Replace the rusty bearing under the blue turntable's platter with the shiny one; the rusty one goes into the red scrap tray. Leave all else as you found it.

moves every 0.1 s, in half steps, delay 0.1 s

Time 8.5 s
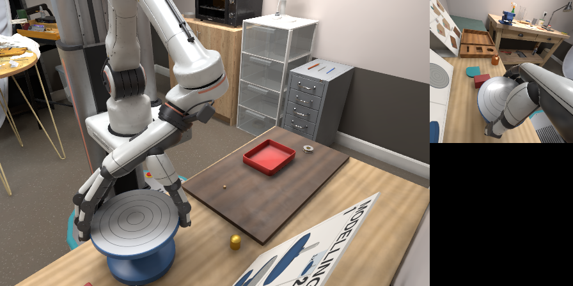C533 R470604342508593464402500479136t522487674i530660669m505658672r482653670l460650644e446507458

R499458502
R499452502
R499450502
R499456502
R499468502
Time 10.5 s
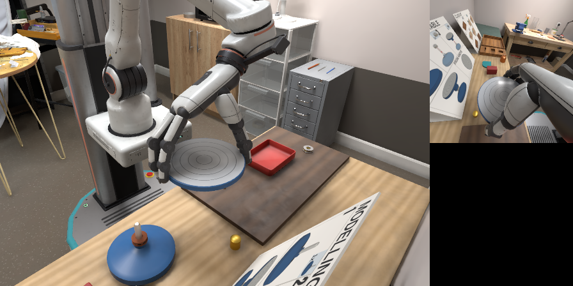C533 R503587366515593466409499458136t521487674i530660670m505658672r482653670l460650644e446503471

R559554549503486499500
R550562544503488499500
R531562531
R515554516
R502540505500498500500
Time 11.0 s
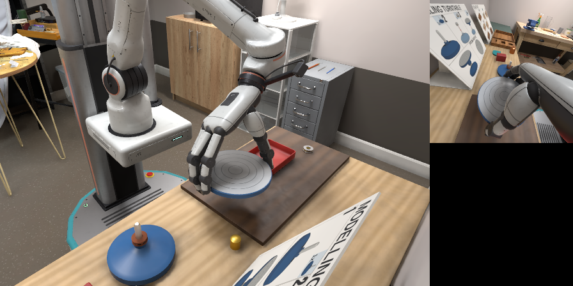C533 R518604378519593468415499448136t520487674i530660670m505658672r482653670l460650644e452505471

R497530503
R497522503
R497524501t501526504i499487504m501491502r500498501l500501499
R498514499t500509502i500496502m500497501r500499500
Rt500499500i500501500m500501500r500501500l500501499
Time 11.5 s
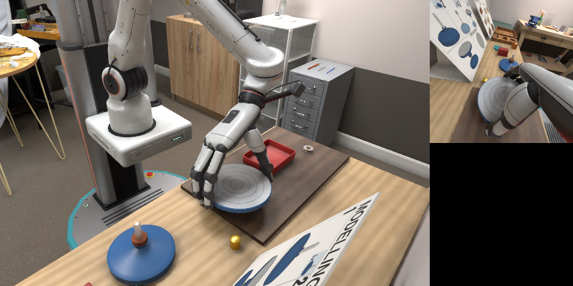C533 R519614378519593467415499447136t520487674i530660670m505658672r482653670l461650644e456506469

Rt500499499i500501499m500501499r500501499l499504498
R497498501t500499499i500502498m500502498r500502498l499505497
Rt500499499i500502498m500502498r500503498l499505497
Rt500493496i500505496m500504496r500507496l500506496
Rt501487494i500503498m501505496r501507496l500508494
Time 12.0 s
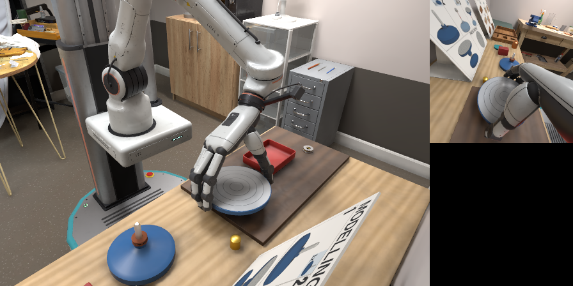C533 R519615378519593468415499447136t520484673i530663668m505661670r481656668l460652643e456507469

Rt499489495i500501500m501503498r501506497
Rt502491495i500503498m501504497r501507496l500507494
Rt499488495i500509493m500509493r500509493l499510491
R497498501t498491496i500508493m500508494r500508493l499510491
Rt500494497i500504497m500504497r500506494l499506494
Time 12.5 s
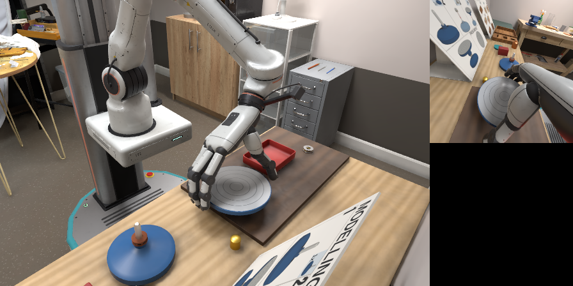C533 R519615378519593468415499447136t521467665i530669663m506669664r482668661l460662635e456507469

Rt501497497l499503497
hold
R497492501t500496495i500504496m500504496r500505495l498506494
R498478499t500496493i500505494m500505494r500506495l498506494
R500460500t500496495m500505495
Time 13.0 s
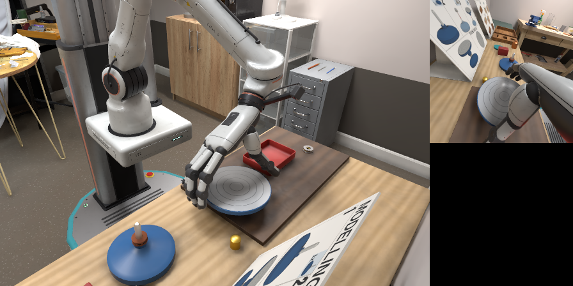C533 R519614378519593468415499447136t521458659i530674659m506674660r482675654l459670627e456506469

R499444502t501498497
R497442501t501499499
R498452499
R498470499
hold
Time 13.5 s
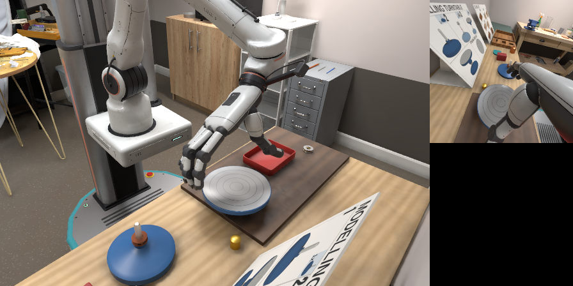C533 R519601378519593468415499447136t521454654i530678654m506679655r482679650l457674622e452505472

hold
hold
hold
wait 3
Rt500501501i499499502m500498501
Rt501506507i497493509m500472508r500488505l500498502
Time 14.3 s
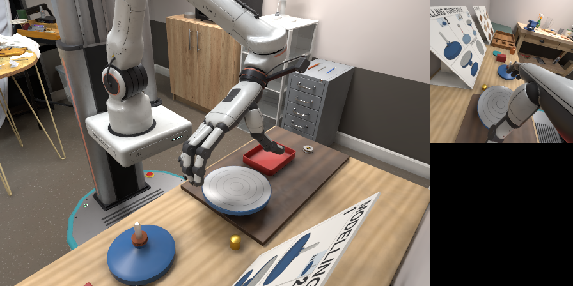C533 R519600378519593468415499447136t521454654i530678654m506679655r482679650l457674622e451504472

Rt504514513i494484515m500424500r499438510l502473521
Rt497525518i493476518m502398472r501392479l508415522
Rt500522514i495477513m503421449r503401449l512389482
Rt502515507m503461459r508447441l510417442
Rt501506502m501490480r503487464l509467446
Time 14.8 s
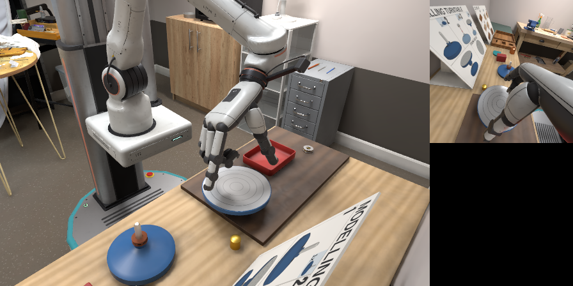C533 R519600378519593468415499447107t521480674i522649676m508567622r485563619l466568628e451504472

Rm500497490l501497474
Rm500499492r500500494l501499495
R498498499t499506502i499501500l501501496
R494486498t499513502i499495500l501501497
R489468494501502498500t500517501i500490500
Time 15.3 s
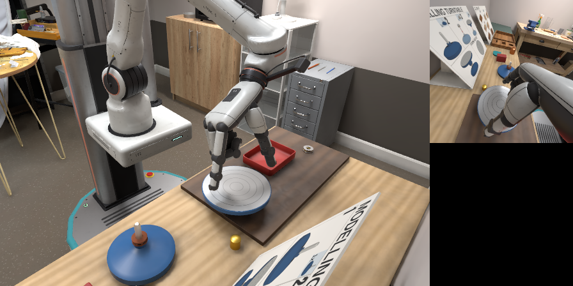C533 R519600378519593468415499447094t522487676i521643678m508562605r486557594l470555586e451504472

R476456489501504498500t500512500i500488500
R464454482500504500500t500510500i500489500
R455460477500506500500t500511500i500489500
R450468473498508499500t500513500i500489500
R448478473498510499500t500511500i500489500
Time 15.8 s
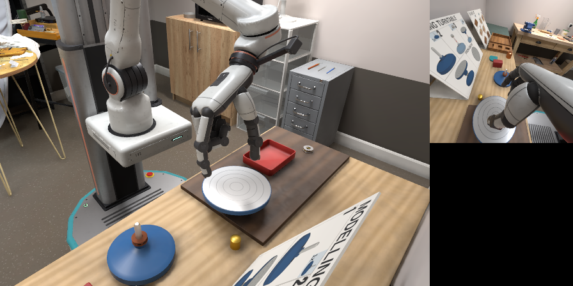C533 R510589373519593467413500450062t522509677i521624678m508562605r486557594l470556585e446503474

R446484474498512499500t500509499i500489495
R444488473498512499500t500509494i500488488
R443494470497514501500t500510487i501488481
R443498470497514501500t500508485i502491484
R445502471498514499500t500503491i501497491
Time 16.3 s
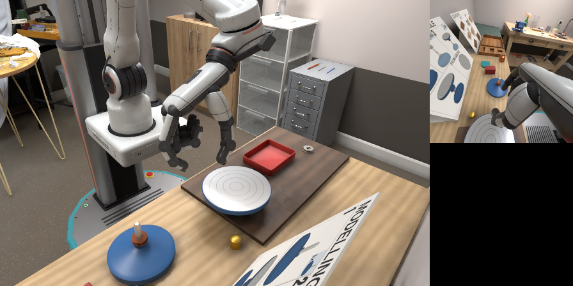C533 R495586365515592464408500460034t522526667i522603662m508562605r486557594l470556585e441502474

R445506471498514499500t501505490i500498497
R445510471497514501500t502508492i500500502r500500499
R446514474497512501500t501503496i500500501r500499500
R446518474498512499500t500500501i500498499r500499500
R446524474498512499500t499503502i501492496m500500498r500500498l500500498
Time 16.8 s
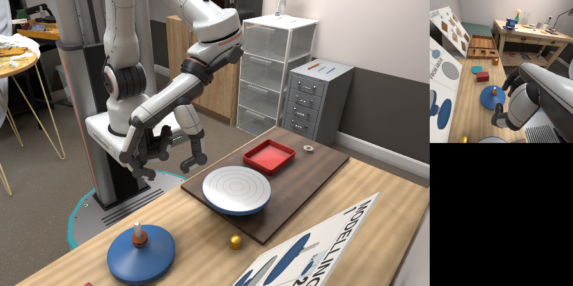C533 R480589357512592462404500471026t523534655i523601658m508562605r486557594l470556585e440502472

R449526475497510501500t500510500i502487495m501500495r500500496l501500496
R453532478497508501500t501500498i500502500m500500501r500500501l501500500
R456540480i499507502m500500503r500500502
R467542486500504500500
R481538493t500498500l500500501
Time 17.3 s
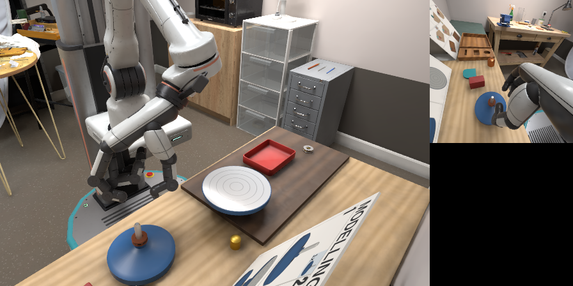C533 R467598351510591460402501478024t524535655i524599656m509562605r486557593l470555584e440503469

R490526498497502501500
R496510501
hold
hold
hold
hold
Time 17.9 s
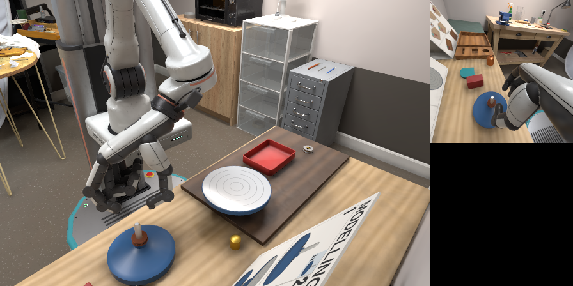C533 R465603350509591459402500479026t524533655i524600656m509562605r486557594l470555585e441503466

hold
R502510494
R502524488
R504536484
R504538484
R502540482
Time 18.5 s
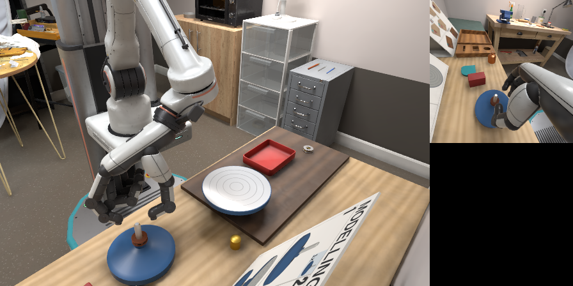C533 R466609347509591459402500479026t524534655i524600656m509562605r486557594l470555585e443505463

R502540482
R503532486
R501522492
R499510496
hold
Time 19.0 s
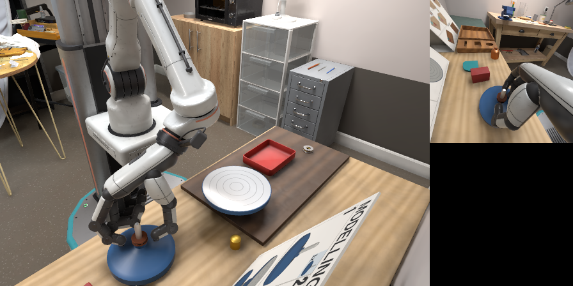C533 R467618343509591459402500479026t524534655i524600656m509562605r486557594l470555585e447508456

hold
Rt500505500i500498500
Rt500507500i500495500
hold
Ri501495500
Ri501495500
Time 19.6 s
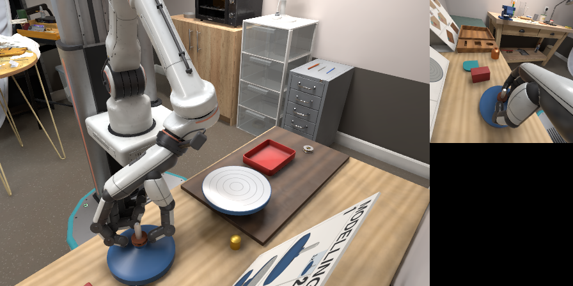C533 R467618343509591459402500479017t524540655i524596656m509562605r486557594l470555585e447508455

Rt501501500i501495500
Rt500497500i500495500
Ri500495500
Ri500495500
Ri501495500
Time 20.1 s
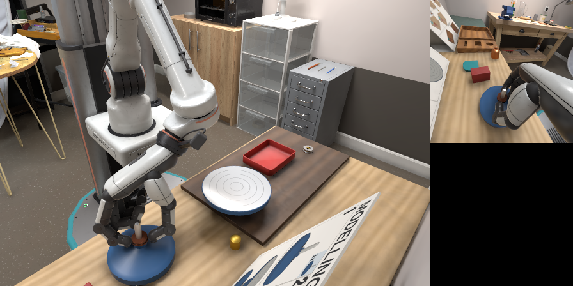C533 R467618343509591459402500479016t524538655i525589657m509561605r486557594l470555585e447508456

Rt500504499i500499499m500500499
Rt501506498i501497498m500500497r500501497l500500497
Rt501508498i501495497m500500495r500500496l501500496
Rt501505499i501496498m500500495r500500496l501501496
R499496502t500505499i500495498m500500495r500500496l501501496
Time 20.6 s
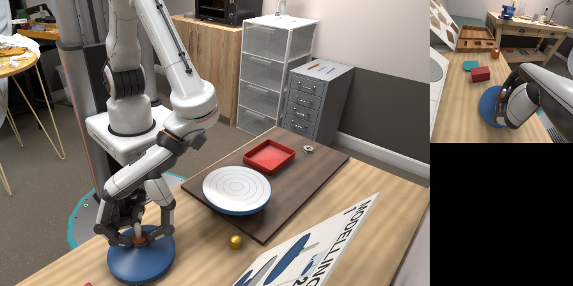C533 R467618343509591459402500479012t524541654i525587656m509562601r486557590l470556581e447508455

R499488502m500500496r500500496l501501496
R499476502t501506498m500500496r500501496
R499456502i501494498m500500496r500501496l500501497
R499438502m500500496r500501496l500501497
R499438502m500500496r500501496l500501497
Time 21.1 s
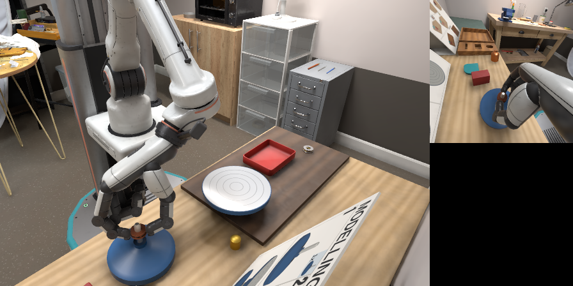C533 R467611343509591459402500479012t524541654i525587657m509562594r486558584l470557576e446507458

R500452500t500506498m500501496r499501497l500501497
R498474499r499502498l500501498
R497492501m500502498l500501499
hold
Rr500502499
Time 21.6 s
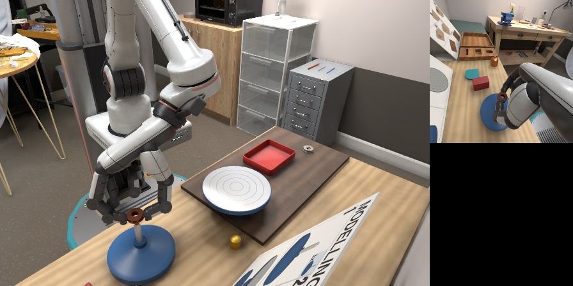C533 R467603343509591459402500479012t524541654i525587657m509563589r486560580l469559573e444505461

R501496503
R505480508
R513462517500498500500
R531450537502492501500
R551448557502486501500
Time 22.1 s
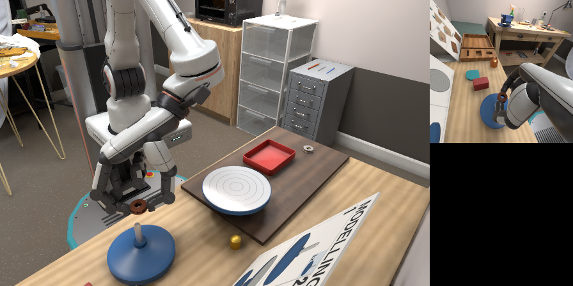C533 R469598346509591459402500478013t524541654i525587657m509564589r486561580l469559572e443504463

R564456570502480501500
R570470577502472501500
R571482575504466501500
R569490574504462501500
R566496571504462501500
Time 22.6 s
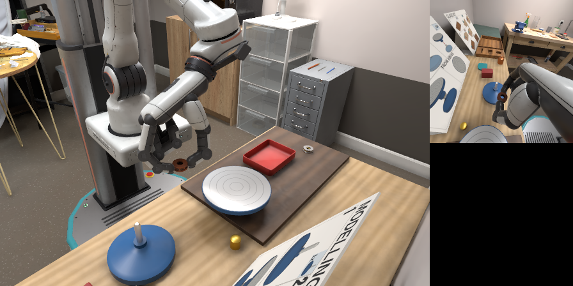C533 R488589365517592464411499455013t524541654i525587657m509564589r486561580l469559572e437501477

R562500570504462501500
R559504566504460501500
R556508561504460501500
R556512561504460499500
R558514562506460500500
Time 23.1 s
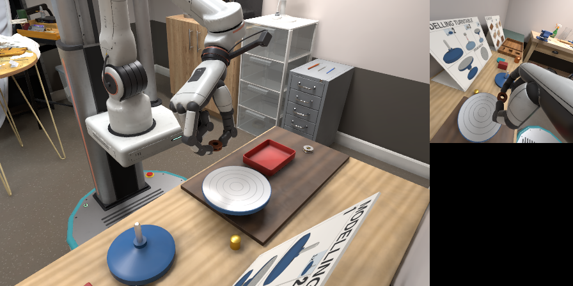C533 R505590384525593473432497427013t524541654i525587657m509564589r486561580l469559572e430500485

R558514564504460501500
R559518564504460501500
R563524568504460499500
R566528571504462499500
R567536573504464501500
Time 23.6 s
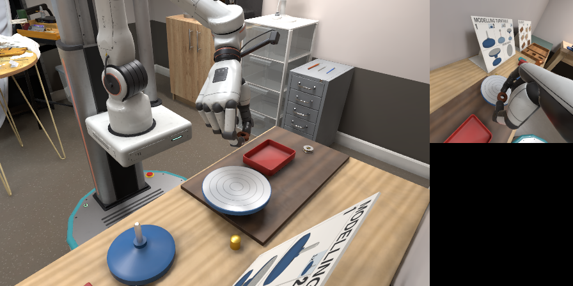C533 R523596402531594486463498407013t524541654i525587657m509564589r486561580l469559572e425500488

R565542573504468501500
R560552569504476499500
R553556560504482499500
R534554540503488499500
R516544521
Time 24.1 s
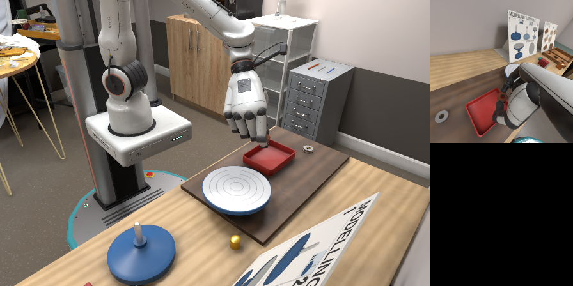C533 R539609420531595494485499401013t524541654i525587657m509564589r486561580l469559572e432500485

R504524508
hold
R498498499
hold
hold
hold
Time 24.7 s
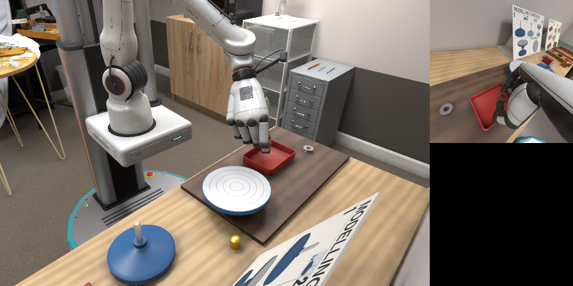C533 R540613422532595495486500401013t524541654i525587657m509564589r486561580l469559572e435500484

hold
R510510497
R519520494
R517534494t499505498i501493497
R510540495
R503534497
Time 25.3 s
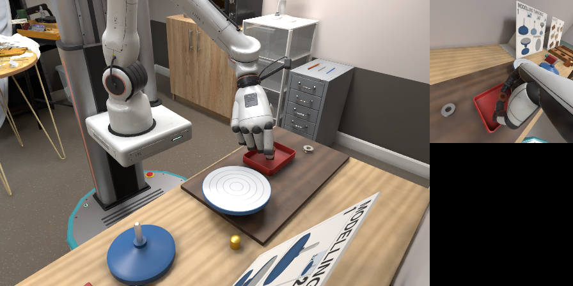C533 R544619421531595496486500401013t523541654i525587656m509564589r486561580l469559572e441501483

R498526499t500505499i501495498
R497514501t500502500i500499500
Rt501500500i500501500
R498498499t501499500i500501500
Rt500498499i500502499
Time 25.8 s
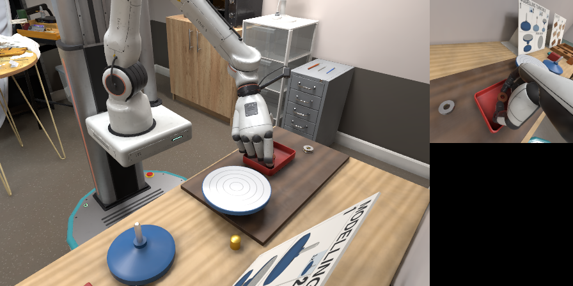C533 R544624421532595495486500401014t523540655i525588657m509564589r486561580l469559572e445502481

Rt500497499i500502499
Rt499495500i499504500
Rt500498500i499505500m500499504r500499502l500499502
Rm500499506
Rm500499505r500499502l500499502
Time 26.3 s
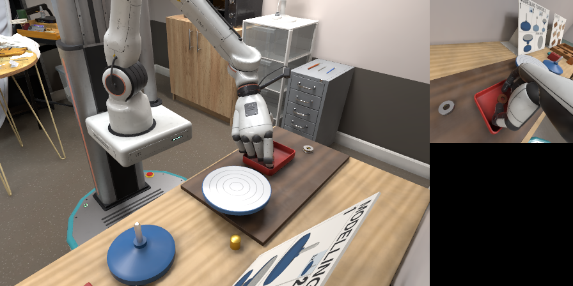C533 R544624421532595495486500401021t523536654i524594656m509563591r486560581l469559574e445502481

R497494501t501502500m500499506r500499503l500499502
R497478501m500499507r500496505l502497505
R502458501500502500500t500497500i499505500m500499508r500498508l502497505
R509436505500508500500m500500506r500499507l502498505
R515430512500518500500r500501505l500500502
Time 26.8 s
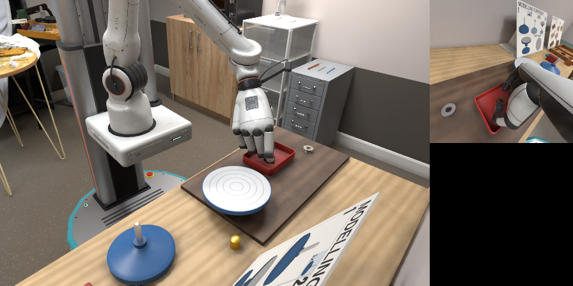C533 R544618421532595495484500401022t524536654i524597656m509561602r486557589l470555580e443501482

R523442519498528499500i500501500m500500502r500500503l500500503
R528462521498536499500m500500501r500500503
R531474520498538499500l501500502
R529482519499538497500l500501502
R528486521497538497500
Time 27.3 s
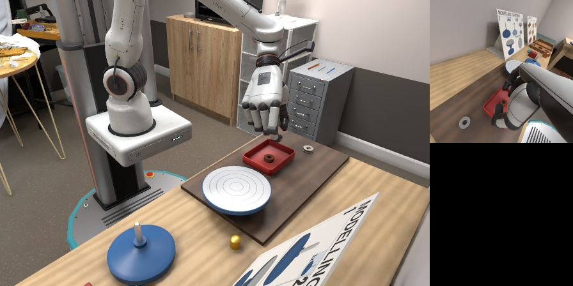C533 R551605425530594484456499410026t523534654i524600656m509562605r486557594l470555583e448502483

R527490520496538499500
R527494519498536499500
R528496517499536497500
R528498517499538497500
R527500519497538497500
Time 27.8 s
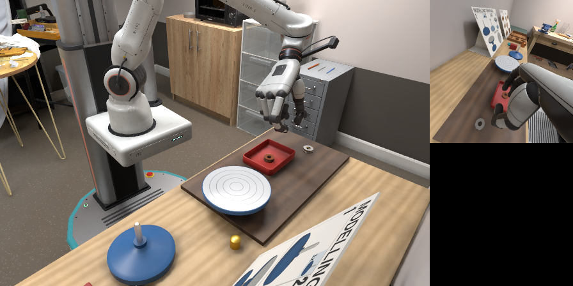C533 R558603430524593472427498432026t523534654i524600656m509562605r486557594l469556585e466508483

R527502519497538497500
R527504519499538497500
R530508517498538499500
R530512517496538499500
R530516517497536497500
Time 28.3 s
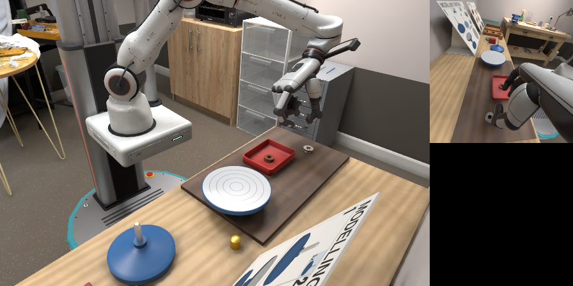C533 R566604435513592463407498462025t523534654i524600656m509562605r486557594l469556585e484520483

R532520518497536497500
R532528518497536497500
R528536517497532497500
R519540511499522497500
R511534506499510497500
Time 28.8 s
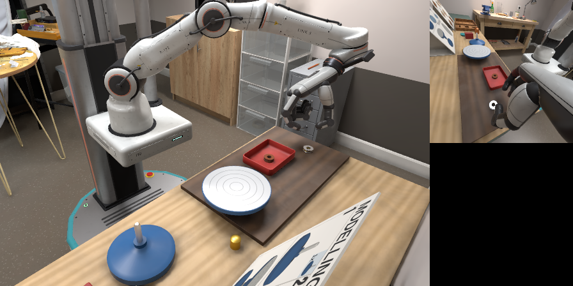C533 R573611440502591458400499494025t523534654i524600656m509562605r486557594l469556585e501539481

R502518501
R500502500501500498500
hold
R498498499
hold
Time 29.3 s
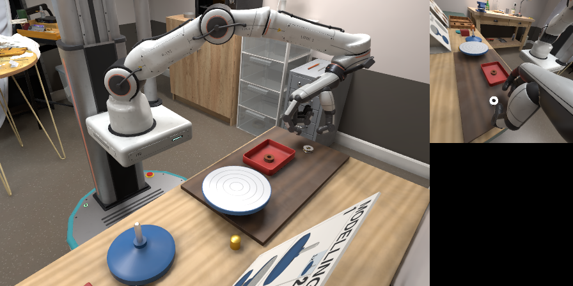C533 R574614440502591458400500497025t523534654i524600656m509562605r486557594l469556585e504544481

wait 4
R496498501
hold
hold
R497514490
R496532482t500503500i500497500
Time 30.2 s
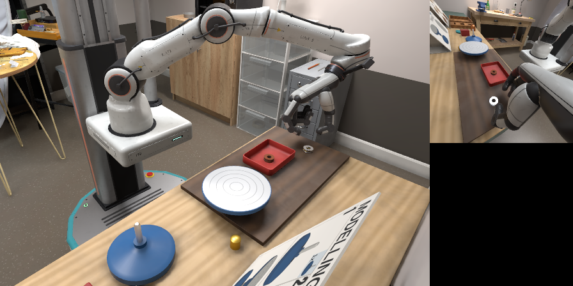C533 R574615440502591458400500496025t523534654i524600656m509562605r486557594l469556585e504543481

R497542480i500498499r500500499l501500499
R498540482i500498500r499500500l501500500
R497532484i500499500r500500499
R497522486t500503499i500497499m500500497r500500497l500500498
R498508493t500501500i500499500m500501500r500500499l500499500
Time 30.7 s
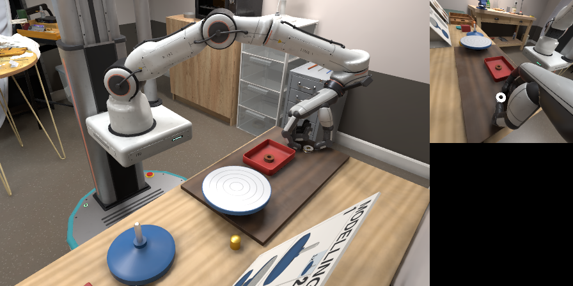C533 R574626435501591458400500497021t523537654i524597656m509562605r486557594l470556584e506546478

Rt500499501m500500501r500500501l500500501
Rt500498502i499501501
hold
Rt501501501i500499501
Rt501504501i501496501
Ri500496501
Ri500496500
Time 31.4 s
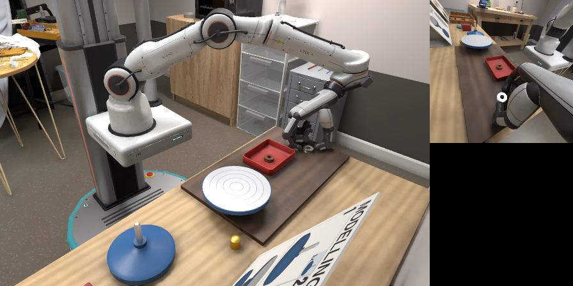C533 R574626435502591458400501496017t524539654i524595656m509562605r486557594l470556585e506546478

Rt499502500i500496500
Ri500496500
Rt499499500i500501500
Rt499500500i500499500m500500499r500500499l500500499
Rt500502499i501497499m500500496r500500496l500500496
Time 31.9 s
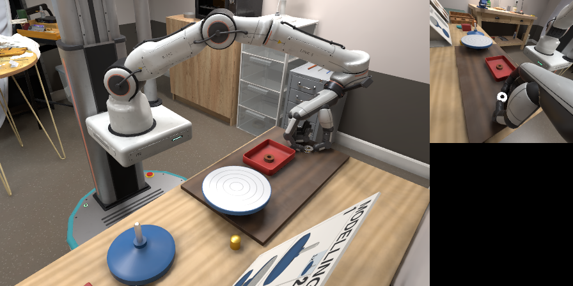C533 R574626434502591458400501497013t525542654i525590656m509562605r486557594l470556585e506547478

Rt500504499i501495499m500500495l501501496
Rm500500495r500500496l501501496
R496496501t500506499i500495499m500500495r500500496l501501496
R496488501m500500496r500500496
R498474499t500505499m500500496r500501496l501501497
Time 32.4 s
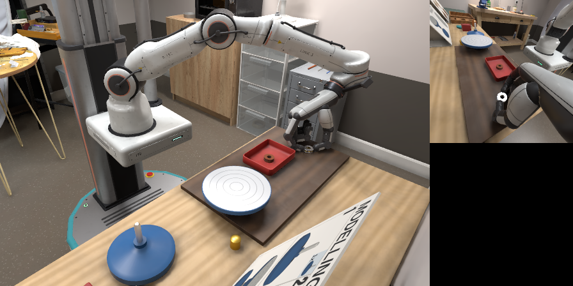C533 R574626435502591458400500497012t525542654i525589656m509562599r486557588l470557579e506546478

R498464499t500503499i500497499m500500496r500501496l500501497
R497464501t500502499i500498499m500501497l500501497
R497470501r499502498l500500499
R497482501m500501501r499502500
Rl500500501
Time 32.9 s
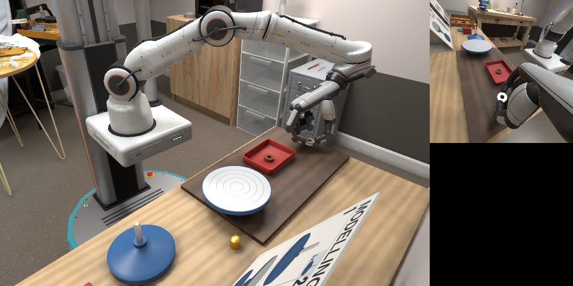C533 R574618435502591459400500496012t524542654i525589656m509562593r486558583l470558575e504544478

hold
hold
R491480495
R480460484
R460444468t501503500r500500501
